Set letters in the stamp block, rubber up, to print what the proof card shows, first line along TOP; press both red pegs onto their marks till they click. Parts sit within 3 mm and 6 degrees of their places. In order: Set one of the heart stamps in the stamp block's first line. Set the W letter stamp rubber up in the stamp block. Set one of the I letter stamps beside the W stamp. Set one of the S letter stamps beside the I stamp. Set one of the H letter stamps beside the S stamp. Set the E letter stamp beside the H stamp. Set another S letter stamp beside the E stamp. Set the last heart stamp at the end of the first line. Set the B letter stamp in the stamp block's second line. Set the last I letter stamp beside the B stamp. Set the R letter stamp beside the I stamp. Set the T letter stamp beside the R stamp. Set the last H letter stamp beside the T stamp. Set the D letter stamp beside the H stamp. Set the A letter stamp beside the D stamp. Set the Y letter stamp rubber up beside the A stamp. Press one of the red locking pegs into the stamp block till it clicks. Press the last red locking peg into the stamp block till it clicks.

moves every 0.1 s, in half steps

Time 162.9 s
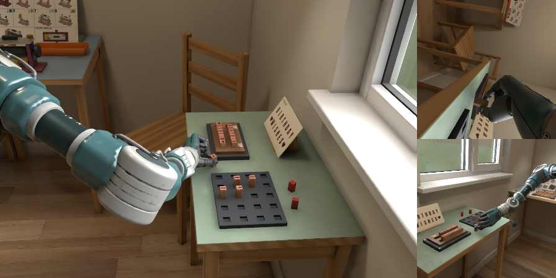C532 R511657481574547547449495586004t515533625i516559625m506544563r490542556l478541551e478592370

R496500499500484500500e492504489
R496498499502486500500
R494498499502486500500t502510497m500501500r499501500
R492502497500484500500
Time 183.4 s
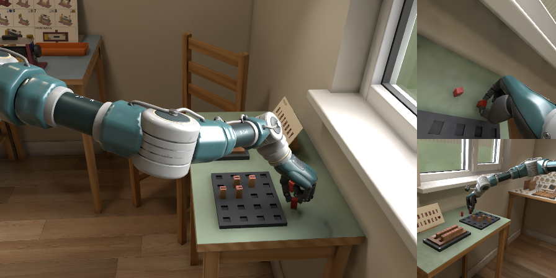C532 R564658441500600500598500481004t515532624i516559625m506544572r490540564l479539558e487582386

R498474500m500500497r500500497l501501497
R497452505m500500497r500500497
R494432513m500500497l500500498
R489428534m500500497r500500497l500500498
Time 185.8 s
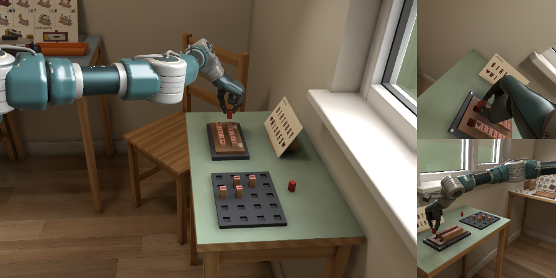C532 R525647536499600500600501508005t515532624i516559625m507545564r490542556l478542551e479584453

R490534501
R495522495
R497508494
hold
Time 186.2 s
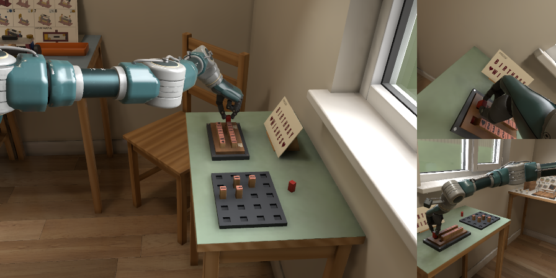C532 R525651535499600500600501508005t515532624i516559625m507545564r490542556l478542551e478587454

Rt500509497i501493498m500500499r499501500
hold
Rt501510497i502491498
R499500496501500506500t501514495i502486495
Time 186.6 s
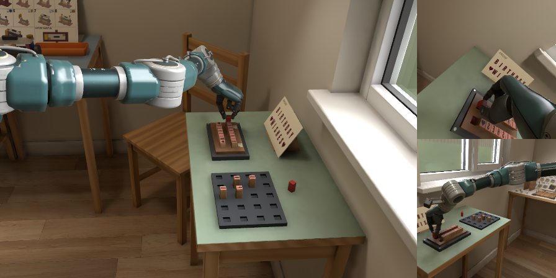C532 R525651535499600500600501508004t515533624i516559626m507545563r489543556l478542551e479587453

R501502492499500510500i502485494
R503506490499500510500t502515495i503484494
R497508494
R498508498
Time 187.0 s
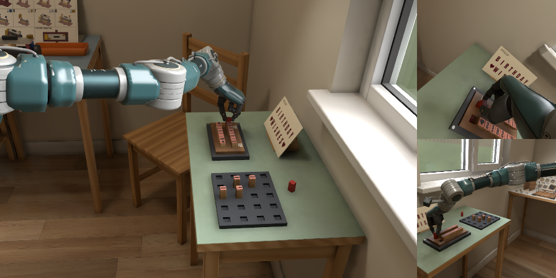C532 R525653534493600500599507508004t514533624i517559625m507545563r489543556l478542551e479588453

R496508501
R496510499
R496512499
R498498498
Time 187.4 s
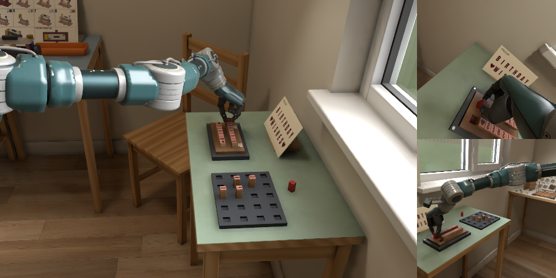C532 R526653534493600500599507508003t514534623i518559626m507545563r489543556l478542551e478588453

R496496501
hold
Rt504514496
hold
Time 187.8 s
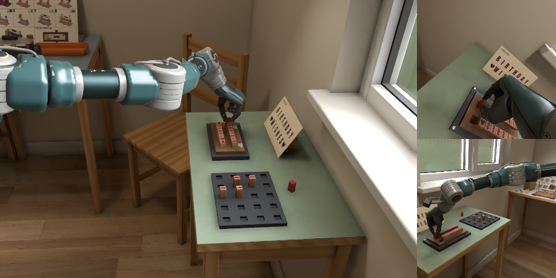C532 R526653534493600500599507508003t514534623i518559626m507545563r489543556l478542551e478588453

hold
R494492503500502500500
R495488505
R495488505
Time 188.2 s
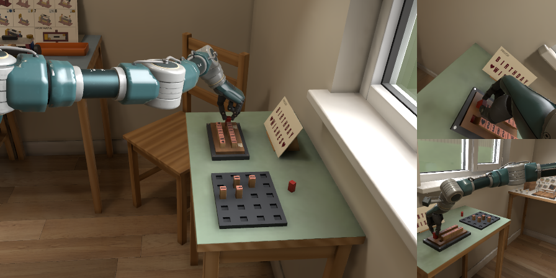C532 R525652535493600500599507507003t515534624i518559626m507545563r489543556l478542551e478588454

hold
hold
Rt504515495
hold
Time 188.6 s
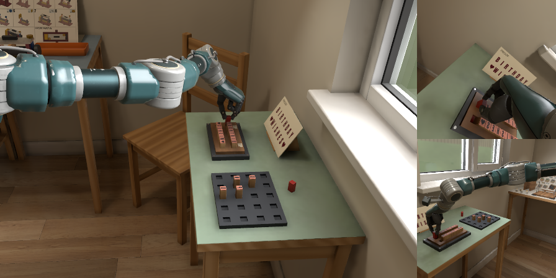C532 R525652535493600500599507507004t516534624i518559626m507545563r489543556l478542551e478587454

R496496499499504496500
R494496499498508488500
R492496501496510484500
R492498501496512484500
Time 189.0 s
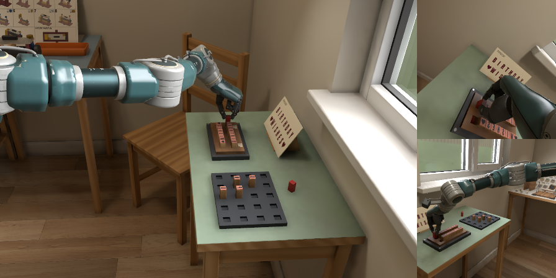C532 R525651535500600498600500502004t517534624i518559626m507545563r489543556l478542551e478587455

R494498501496510486500
R496498501
hold
R498498498500502500500
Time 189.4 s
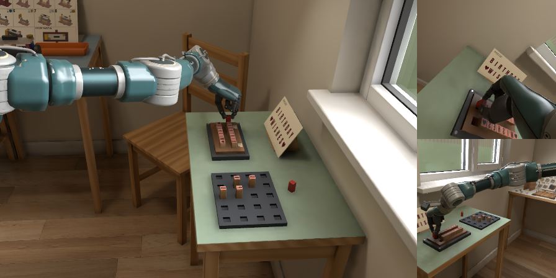C532 R525651535505600497600495499004t517534624i518559626m507545563r489543556l478542551e476588457

hold
hold
R496498499500498500500
R497500494498490502500
R499502490499482504500
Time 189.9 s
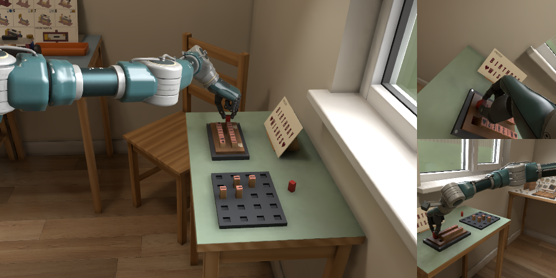C532 R525651535504600497600496500004t517534624i518559626m507545563r489543556l478542551e477588456

R499504490499484504500
R495506497
R496508501
R496510501
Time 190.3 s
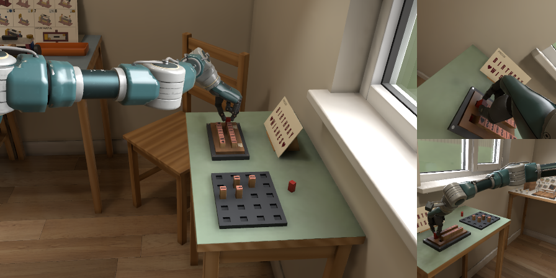C532 R525653534502600496600498507004t517534624i518559626m507545563r489543556l478542551e478588454

R498510498
R496508499
R496508501
R496508501
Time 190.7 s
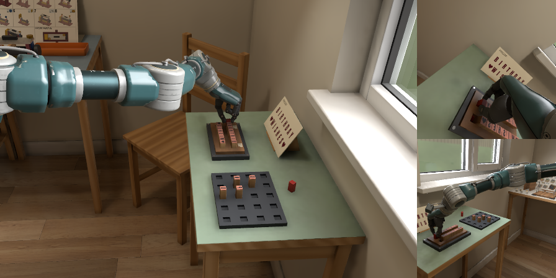C532 R525654534503600497600498507004t517534624i517559626m507545563r489543556l478542551e478589454

hold
R496498499
hold
hold
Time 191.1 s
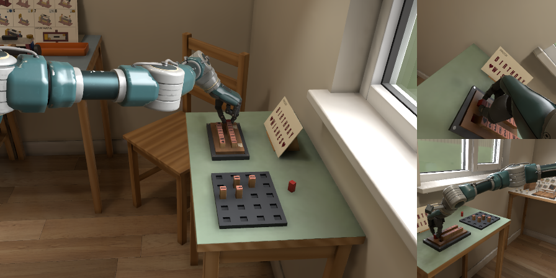C532 R525655534503600496600498507004t517534624i517559626m507545563r489543556l478542551e478589454

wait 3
R496498499
R496502501
R496508501502498500500
R496514501
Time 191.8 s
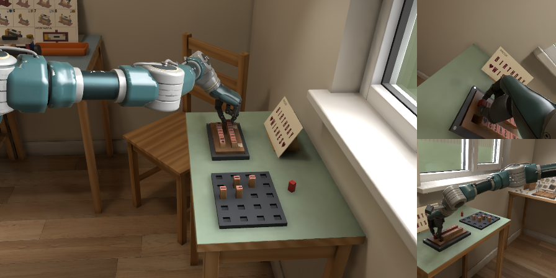C532 R525655534503600497600497508003t517534624i517559626m507545563r489543556l478542551e478590454

R496516499500500500500
R496518499
hold
hold
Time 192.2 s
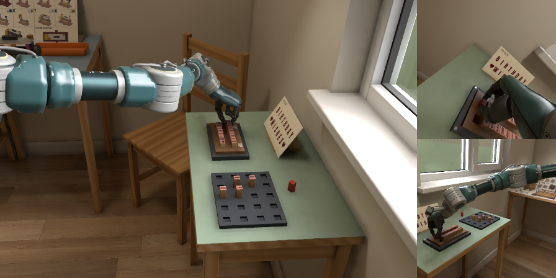C532 R525656534503600497600497508003t517534624i517559626m507545563r489543556l478542551e477590454

R495510497
R493504497
hold
hold
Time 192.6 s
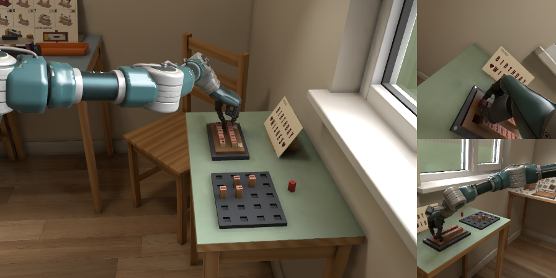C532 R525656534503600497600497508003t517534624i517559626m507545563r489543556l478542551e477590454

R496510499
R496514499t501514495i501484494
R494516499
R495520497
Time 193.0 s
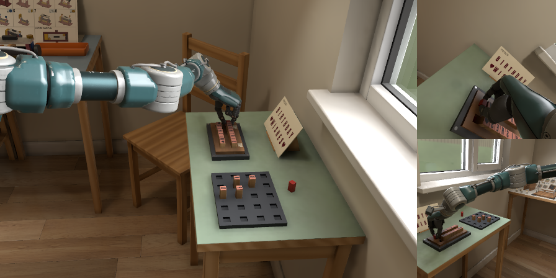C532 R525656534503600497600497508003t516534623i516559625m507545563r489543556l478542551e477591454

R495520497
hold
R494506499
R493500497
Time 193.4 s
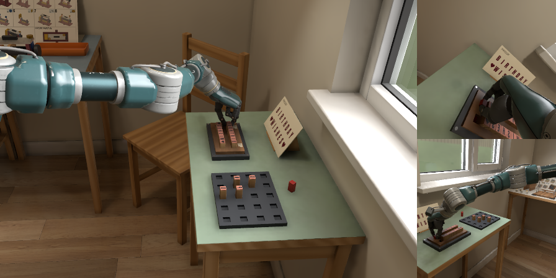C532 R525657534503600497600497508003t516534623i516559625m507545563r489543556l478542551e477591454

R493498497
hold
hold
Rt501507498i501492498
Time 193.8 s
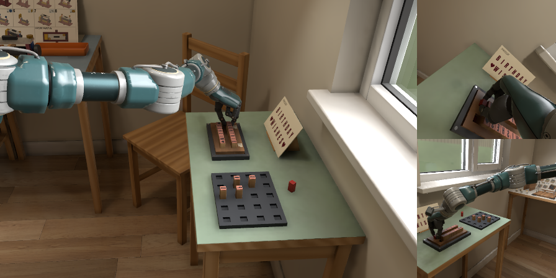C532 R525657534503600497600497508003t516534623i516560626m507545563r489543556l478542551e477591454

Rt500499500i500499500
R496500499i500501500
Rt500498500i500501499
Rt500498500i500501499
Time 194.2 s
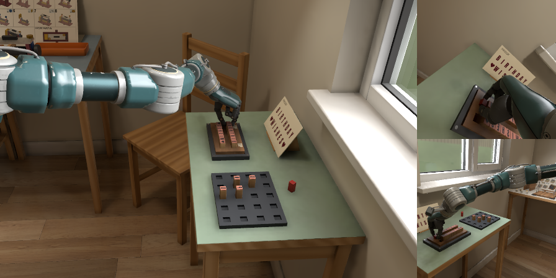C532 R525657534503600497600497508006t516532623i516563626m507545563r489543556l478542551e477591454

Rt500497500i500501499
Rt500499500i500501500
hold
R496490501
R496474503
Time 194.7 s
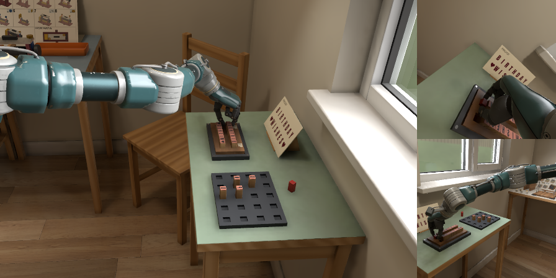C532 R524657534503600497600498508009t516531623i516564625m507545563r489543556l478542551e477591454

R499454504i500501500m500500501r500500501l500500501
R501438504m500500502r500499501l500499501
R506438489500504500500t500499501r500500503l500499501
R517452461500512500500t499498501m500499507r500500504l501499503e521472475
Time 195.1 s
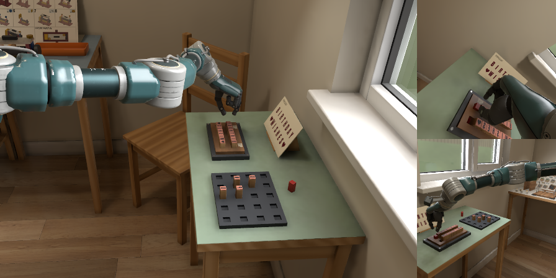C532 R525646534503600497600497507009t516531624i516565626m507545564r490542557l478541552e479586453

R530472431500522500500m500499504r500499503l501498506
R542486411500530500500m500497505r501497504
R545496403502534500500m500499504r500498504l500500503
R544498401502536500500t500499500r500498503l500500502
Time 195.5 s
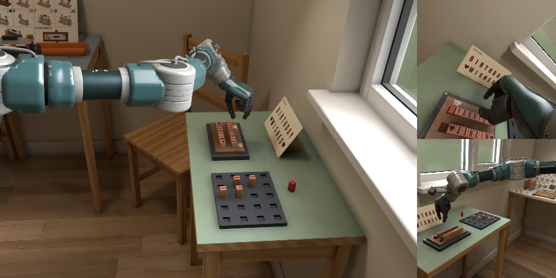C532 R533643518502600497599497488010t515529624i516565626m507542571r490540563l478539557e485584442

R543498403500538500500r500500502e515500451
R541498407500540500500m500501502r500500502e513494462
R538500412500540500500l501500501
R538500412500538500500i499500500r500501501
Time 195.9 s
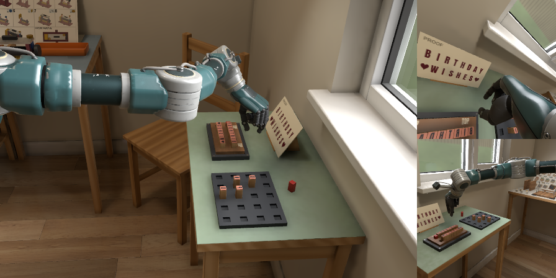C532 R542643499502600498592498462011t515528624i516565626m507543573r490540565l478539559e488583432

R539498409502538500500
R539498409502538500500
R539498407502538500500
R541498405500538500500m499500501e504498471
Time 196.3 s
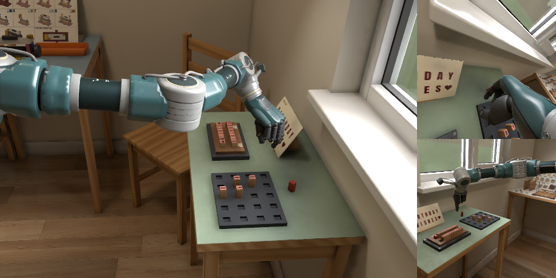C532 R551643480501600499579499439011t515528624i515565626m507543574r490540566l479539559e490584424

R543500403500538500500e504492475
R545502403500536500500e503496479
R538514414502530500500
R527534434500524500500
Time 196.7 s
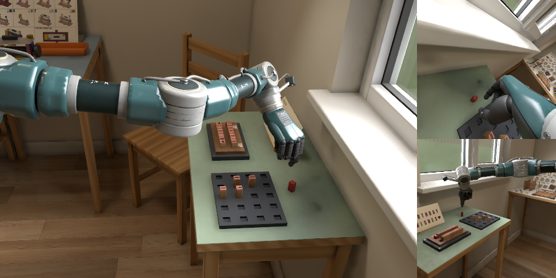C532 R560644461500600500561499421011t515528624i515565626m506543574r490540566l479539559e491583418

R513544462500516500500
R504542485500508500500
R498528498
R496514501
